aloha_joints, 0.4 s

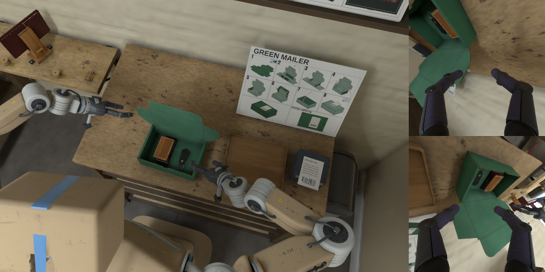R joints 80 58 -104 130 -25 -26 34, 387 -145 1019, 46 57 -68, -37 82 44, 66, tips 0 -42 146, 0 41 147. L joints 60 51 -63 95 -49 -2 12, 501 200 1021, 41 -61 -68, 44 78 -43, 54, tips 0 36 146, 0 -35 147. Torso joints 606. Base. Camera 47 -246 2073, 38 11 -92, 28 -96 0
[1.043, 0.893, -1.108, 1.662, -0.848, -0.026, 0.211, 0.43, 0.000, 0.036, 0.146, 0.000, -0.035, 0.147, 1.388, 1.012, -1.813, 2.260, -0.433, -0.456, 0.599, 0.53, 0.000, -0.042, 0.146, 0.000, 0.041, 0.147, 0.606, 0.000, 0.000, 0.000]

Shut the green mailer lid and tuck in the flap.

[1.043, 0.893, -1.110, 1.635, -0.846, -0.007, 0.196, 0.43, 0.000, 0.036, 0.146, 0.000, -0.035, 0.147, 1.394, 0.988, -1.811, 2.246, -0.444, -0.458, 0.615, 0.53, 0.000, -0.042, 0.146, 0.000, 0.042, 0.147, 0.606, -0.015, -0.032, 0.000]
